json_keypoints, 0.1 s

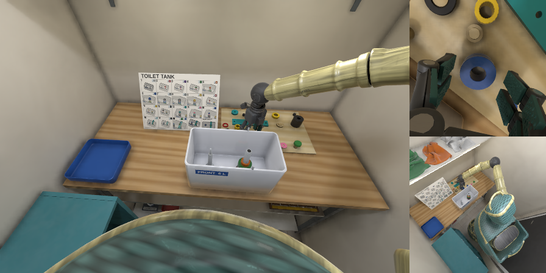R 751 -54 68, 0 0 -100, 63 -77 0, 71. Base. Camera 125 20 703, 63 17 -75, 26 -97 0
{"arm": {"points": [750.9, -53.1, 188.1, 722.2, -18.2, 67.9, 780.1, -88.8, 68.3]}, "base": [0.0, 0.0, 0.000]}

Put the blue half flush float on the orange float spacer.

{"arm": {"points": [750.6, -53.5, 165.3, 722.0, -18.6, 45.1, 779.9, -89.2, 45.5]}}
